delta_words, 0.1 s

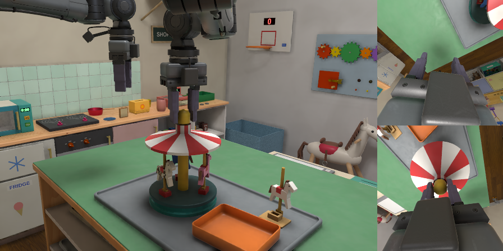R -11 179 726, 0 100 0, -92 0 -39, 36. L -182 135 910, 0 100 0, -4 0 -100, 63. Base. Camera 398, 0 27 96, 100 -1 0

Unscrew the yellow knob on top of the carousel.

R up 1 ccw 1 open 7 L right 0 B500500500
